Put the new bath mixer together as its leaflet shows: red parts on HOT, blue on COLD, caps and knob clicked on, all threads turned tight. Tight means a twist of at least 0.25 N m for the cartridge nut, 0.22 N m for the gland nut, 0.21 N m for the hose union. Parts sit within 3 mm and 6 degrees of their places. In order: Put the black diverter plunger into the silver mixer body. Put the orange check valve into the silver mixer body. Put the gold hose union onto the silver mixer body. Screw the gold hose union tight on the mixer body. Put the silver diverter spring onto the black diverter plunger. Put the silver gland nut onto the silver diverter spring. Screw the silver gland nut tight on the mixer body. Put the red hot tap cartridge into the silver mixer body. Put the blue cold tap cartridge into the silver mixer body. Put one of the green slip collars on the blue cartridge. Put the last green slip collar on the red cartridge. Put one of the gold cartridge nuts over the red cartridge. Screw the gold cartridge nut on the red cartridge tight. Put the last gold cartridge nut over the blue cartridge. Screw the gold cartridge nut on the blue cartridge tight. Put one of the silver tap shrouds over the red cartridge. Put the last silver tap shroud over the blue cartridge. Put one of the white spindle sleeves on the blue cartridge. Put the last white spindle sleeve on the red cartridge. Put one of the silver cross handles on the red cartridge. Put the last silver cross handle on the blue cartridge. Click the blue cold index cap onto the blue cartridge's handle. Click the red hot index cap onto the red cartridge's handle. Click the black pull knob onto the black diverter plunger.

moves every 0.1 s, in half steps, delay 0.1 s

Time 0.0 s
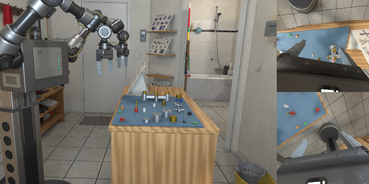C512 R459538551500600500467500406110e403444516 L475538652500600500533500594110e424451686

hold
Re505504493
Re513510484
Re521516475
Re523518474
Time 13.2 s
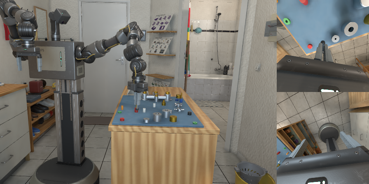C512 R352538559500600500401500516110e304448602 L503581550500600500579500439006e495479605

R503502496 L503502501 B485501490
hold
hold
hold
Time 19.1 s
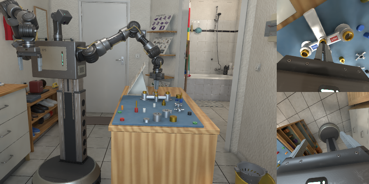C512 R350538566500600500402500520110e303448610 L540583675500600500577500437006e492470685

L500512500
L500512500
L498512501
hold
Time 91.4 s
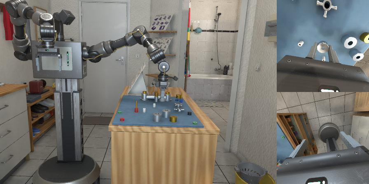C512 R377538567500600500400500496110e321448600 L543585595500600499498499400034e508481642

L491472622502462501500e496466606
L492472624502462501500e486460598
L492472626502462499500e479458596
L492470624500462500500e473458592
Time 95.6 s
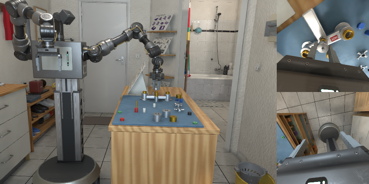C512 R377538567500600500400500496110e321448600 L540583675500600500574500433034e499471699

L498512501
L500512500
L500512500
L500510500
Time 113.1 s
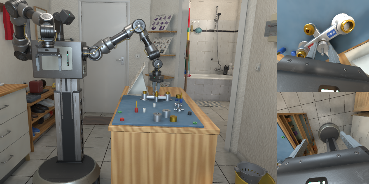C512 R377538567500600500400500496110e321448600 L540587675500600500442500582035e502465673

L498500501500536500500
hold
hold
L498498501500498500510
L498498501500488500500
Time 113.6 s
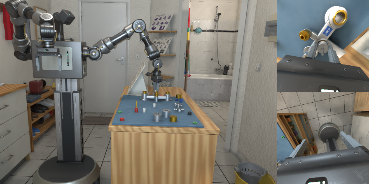C512 R377538567500600500400500496110e321448600 L540587675500600500464500593035e502464670

L498498501500452500500
L500498500500410500500
L500500500500384500500
L501500502500378500500
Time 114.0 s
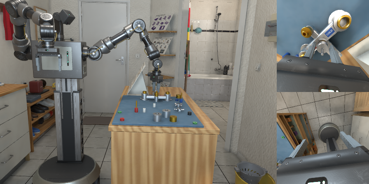C512 R376538567500600500400500496110e321448600 L540587675500600500440500580045e502464673

L500500500500376500500
L500500500500374500500
L500500500500376500500e496508541
L500498500502376501500
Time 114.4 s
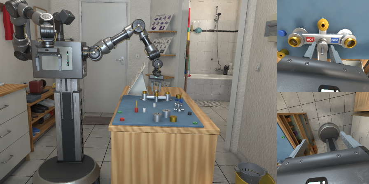C512 R377538567500600500400500496110e321448600 L540588675500600500401500512045e502465679

L500498500502378501500
L500498500502376499500
L500500500500374500500
L498500501500376500500
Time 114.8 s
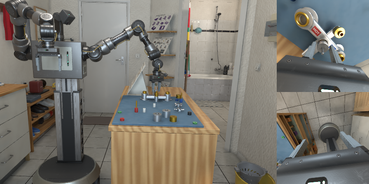C512 R377538567500600500400500496110e321448600 L540587675499600500423500436045e501467686

L498500501500376500500
L498500501502376499500
L500500500502376499500
L500498500502376499500
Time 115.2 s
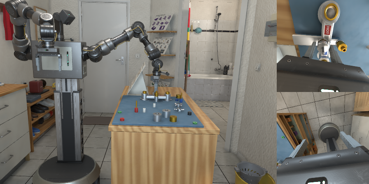C512 R377538567500600500400500496110e321448600 L540587675500600499493499400045e501470693

L499498498500376500500
L500498500500376500500
L500500500501378502500e500526534
L500500500501376502500
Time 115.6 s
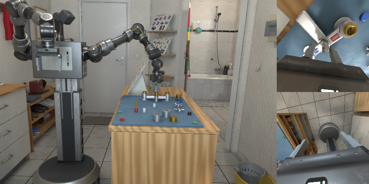C512 R377538567500600500400500496110e321448600 L540587675500600500567500426045e500473698

L500500500500376500500
L500500500502376499500
L498500501502378499500
L500500500501376502500
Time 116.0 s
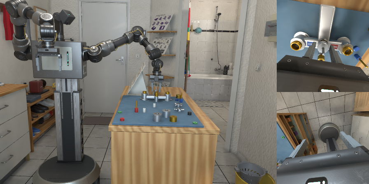C512 R377538567500600500400500496110e321448600 L540587675500600500600500497045e500478704

L500500500500376500500
L500500500500376500500
L498500499500376500500
L500498500500374500500
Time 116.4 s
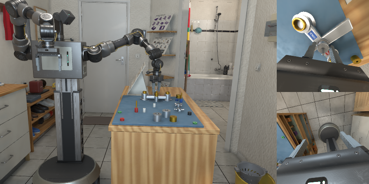C512 R377538567500600500400500496110e321448600 L540588675500600500571500570045e500482708

L500498500501376502500
L500500500501382502500
L500500500500422500500
L500500500500464500500
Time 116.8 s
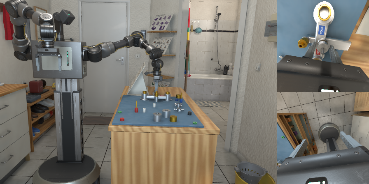C512 R376538567500600500400500496110e321448600 L540587675499600500498500600045e500487711

hold
hold
hold
L498500501502504499460
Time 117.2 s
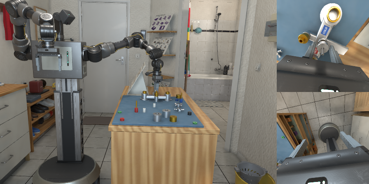C512 R377538567500600500400500496110e321448600 L540587675499600499482500598045e500488712

L498500501500512500460
L500500500500548500460
L500500500500588500500
L500500500500618500465
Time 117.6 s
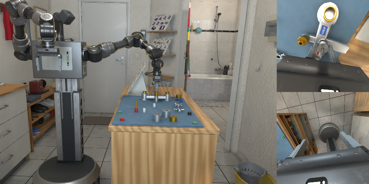C512 R377538567500600500400500496110e321448600 L540587675499600500501500600035e500487711

L500500500500626500500
L499500498500624500500
L499500498498624501500
L499500498498624501500
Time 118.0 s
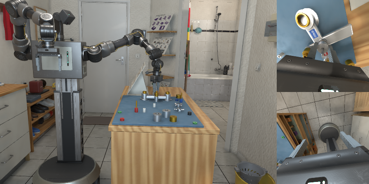C512 R377538567500600500400500496110e321448600 L540588675499600500572500569034e500482708

L498500499498626501500e499480484
L498500499498626501500
L498500499498624501500
L498500499498624501500
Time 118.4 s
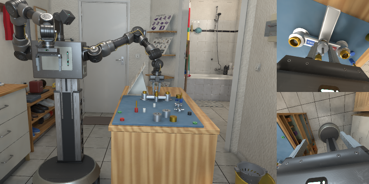C512 R377538567500600500400500496110e321448600 L540588676500600500600500495034e500478704

L498500499498624501500
L498500499498624501500
L496500499498624501500
L496500499500626500500
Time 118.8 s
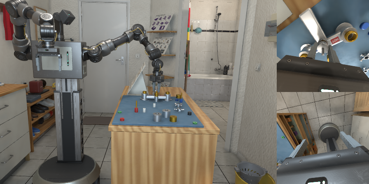C512 R377538567500600500400500496110e321448600 L540588675500600500566500425034e500474699

L496500499500626500500
L496500499500624500500
L496500499501624502500
L496500499501624502500
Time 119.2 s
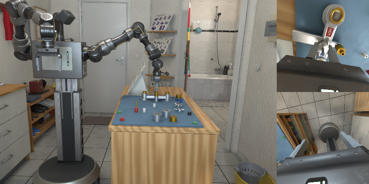C512 R377538567500600500400500497110e321448600 L541588675500600500490500400034e501470693

L496500499501624502500
L496500499500624500500
L496500501500624500500
L496500501500624500500
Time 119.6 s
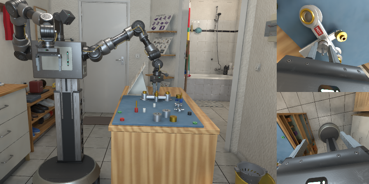C512 R377538567500600500400500496110e321448600 L540588675500600500421500438034e501467686

L496500501501624502500e502494472
L496500501501624502500
L496500501501624502500
L496500501500624500500
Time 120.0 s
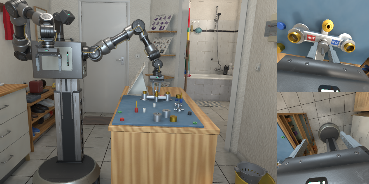C512 R377538567500600500400500496110e321448600 L540588675500600500401500515034e501466681

L498500501500624500500
L498500501500624500500
L498500501500616500500
L498500501500580500500
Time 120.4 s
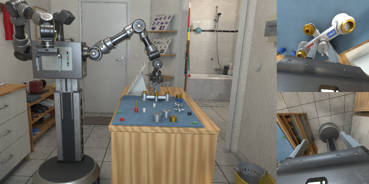C512 R377538567500600500400500496110e321448600 L540588675500600500442500582034e502465674

hold
hold
hold
L498500501501498502511
L498500501501488502500
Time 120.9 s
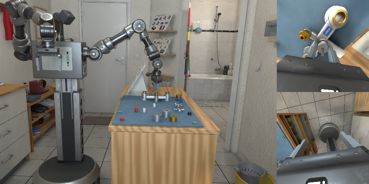C512 R377538567500600500400500496110e321448600 L540588675500600500465500594034e502465671

L498500501500452500500
L500500500500410500500
L501498502500384500500
L501498502500378500500
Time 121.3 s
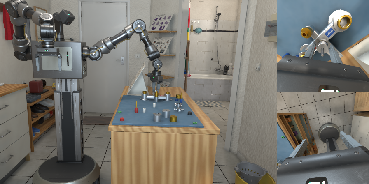C512 R377538567500600500400500496110e321448600 L540588675500600500440500580045e502465673

L500498500502376499500
L499500498502376499500
L499500498500376500500
L500500500500376500500
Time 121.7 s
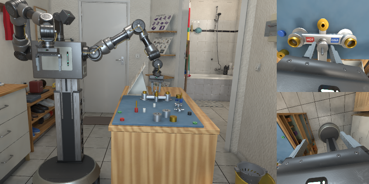C512 R377538567500600500400500496110e321448600 L540588675500600500401500512045e502466679

L501498502500374500500
L500498500500376500500
L500498500500378500500e498514540
L500500500501376502500
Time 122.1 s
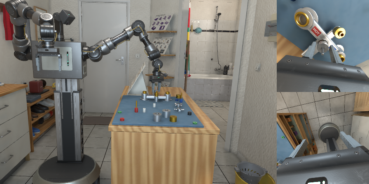C512 R377538567500600500400500496110e321448600 L540588675500600500423500436045e501467686

L500500500502376501500
L498500501502376499500
L498500499502376499500
L498500501500376500500
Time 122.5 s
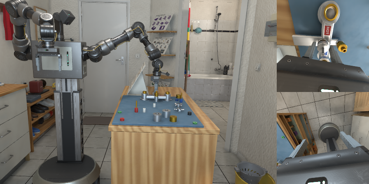C512 R377538567500600500400500496110e321448600 L540588675499600500492500400045e501470693

L500500500500374500500
L500500500500376500500
L500498500502376499500
L500498500501376502500
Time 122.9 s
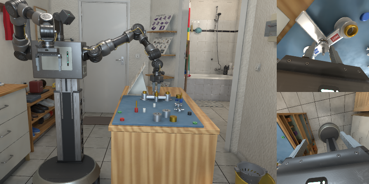C512 R376538567500600500400500496110e321448600 L540588675500600500567500426045e500474699

L500498500501376502500
L498500501500374500500
L500500500502376499500
L500500500502376499500
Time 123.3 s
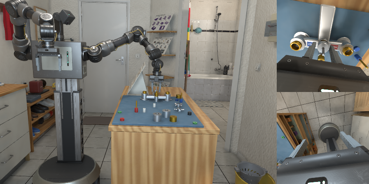C512 R377538567500600500400500496110e321448600 L540588675500600500600500498045e500478703

L500500500501376502500
L498500501500376500500
L498500501500376500500
L498500501502376499500
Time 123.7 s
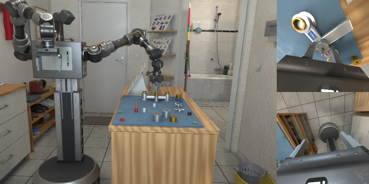C512 R377538567500600500400500496110e321448600 L540588675499600500577501564045e500482708

L500498500501376502500e501530518
L499500498501384502500
L500500500500422500500
L500500500500464500500
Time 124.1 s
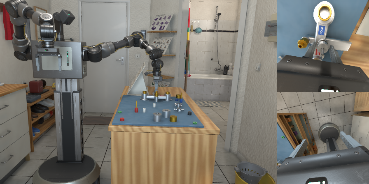C512 R377538567500600500400500496110e321448600 L540588675499600500498500600045e500487711

hold
hold
hold
L500500500500504500460
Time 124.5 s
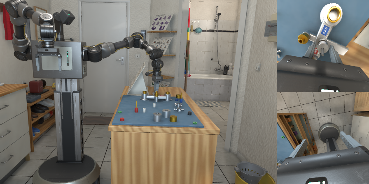C512 R376538567500600500400500496110e321448600 L540588675499600500482500598045e500488712

L500500500500512500460
L498500501500550500460
L498500501500590500460
L498500501499618498490
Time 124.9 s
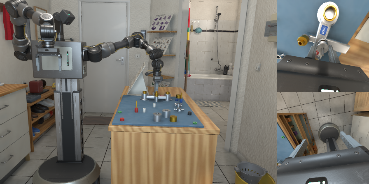C512 R377538567500600500400500496110e321448600 L540588675499600500501500600036e500488711

L498500501499626498490
L498500499500626500490
L498500499500626500500
L498500499500626500500
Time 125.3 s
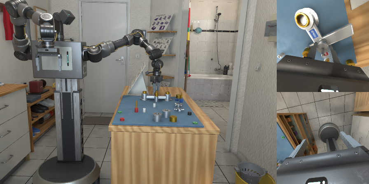C512 R377538567500600500400500496110e321448600 L540588675500600500573500569036e500483708

L498500499500626500500
L498500499500626500500
L498500499500626500500
L498500499500626500500e502482479
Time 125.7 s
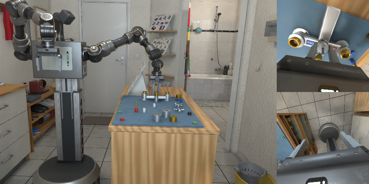C512 R377538567500600500400500496110e321448600 L540588675500600500600500494036e500478703

L498500499500626500500
L498500499500626500500
L496500499500628500500
L496500499498628501500
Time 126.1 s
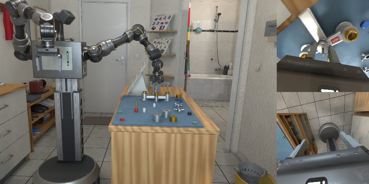C512 R377538567500600500400500496110e321448600 L540588675500600500564500423036e501474699

L496500499498628501500
L496500499500626500500
L496500499500622500500
L496500499500604500500
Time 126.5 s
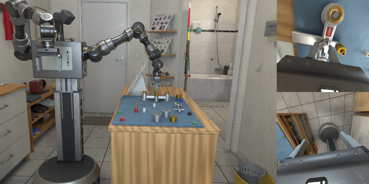C512 R377538567500600500400500497110e321448600 L540588675500600500486500401036e501470693

L496500499501580502500
L496500499501558502500
L496500501501544502500
L496500501500526500500
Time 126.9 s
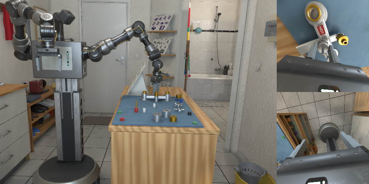C512 R377538567500600500400500496110e321448600 L540588675500600500440500420036e501468688

hold
L499500498
hold
hold
L499500498498508501500
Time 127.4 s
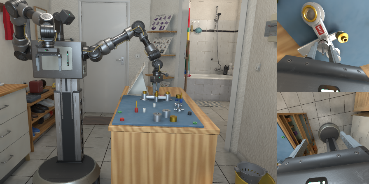C512 R377538567500600500400500496110e321448600 L540588675500600500434500425035e501468687

L499500498498518501500
L499500498500524500500
L498500499500524500500
hold
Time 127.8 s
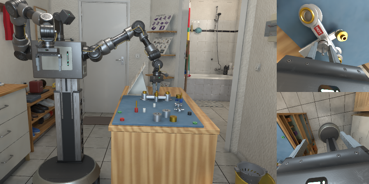C512 R377538567500600500400500496110e321448600 L540588675500600500426500432035e501468687

hold
L499500498
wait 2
L499500498500518500500
L499500498500534500500
